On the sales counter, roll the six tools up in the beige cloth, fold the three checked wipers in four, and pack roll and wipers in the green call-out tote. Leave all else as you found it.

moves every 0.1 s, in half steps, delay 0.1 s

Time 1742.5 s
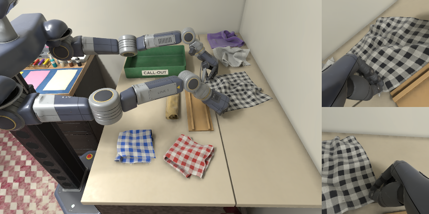C544 R554656406518589542589503455000t515541625i516554626m507543574r490540566l479539560e449607362 L551656459498599488402500519000t515459625i523454624m506448626r490457556l478458551e450616481

Rt502517493i503483493r500500497l501500497
Rt501507498i501493498m500500497l501501497
Rt500503499i500497499m500500497r500500498
R496500496t500500499i498499499m500500499
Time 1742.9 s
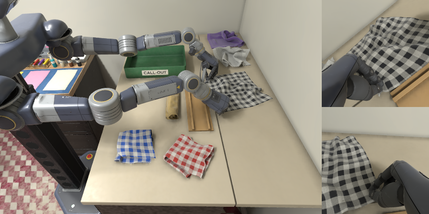C544 R554656406518589542589503455000t515543624i518553626m507543571r490540563l479539557e449606362 L551656459498599488402500519000t515459625i523454624m506448626r490457556l478458551e450616481

R494500494t500497500i499502500m500500502r500500502l500500502 L496496500
R494500492498500498500t500495500i499504500m500500504l500499502 L496494498
R494498488496502498500m500500504l500499502 L494492496
R494498488r500500502l500500502 L494490498
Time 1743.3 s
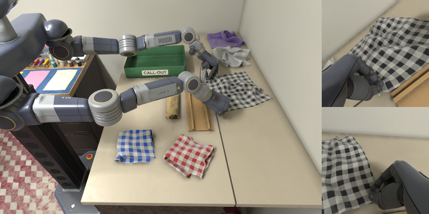C544 R554656405518589541589502455000t515539624i516555625m507543573r490540564l479539558e449607361 L551655458498599488402500519000t515459625i523454624m506448626r490457556l478458551e450616481

R494498488498502498500i500501500l500500501 L496492500
R494500490 L496492498
R494500490498500498500t501500500 L496492496
R494502494 L496490498
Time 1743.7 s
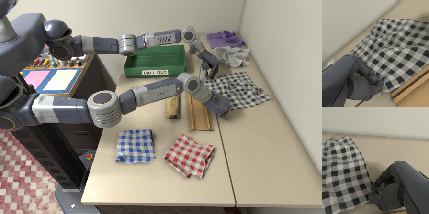C544 R554656402520590539589500454000t515537624i516557625m507543574r490540566l479539559e449606358 L551653458498599488402500519000t515459625i523454624m506448626r490457556l478458551e450615481

R494502494 L494490498
R494502496 L494492498
R496502498 L494494498
R496502498 L496494498
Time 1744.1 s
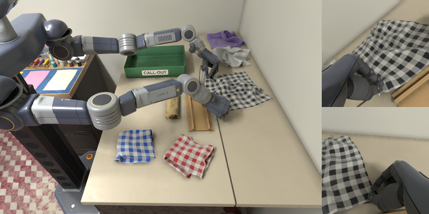C544 R554657402520590539589500454000t515537624i516557625m507543574r490540566l479539559e449607357 L551652458498599488402500519000t515459625i523454624m506448626r490457556l478458551e450614481

R494502498
hold
Rt500503499i501497499 L494498498
Rt500507498i501493498m500500497r500501498l500500498
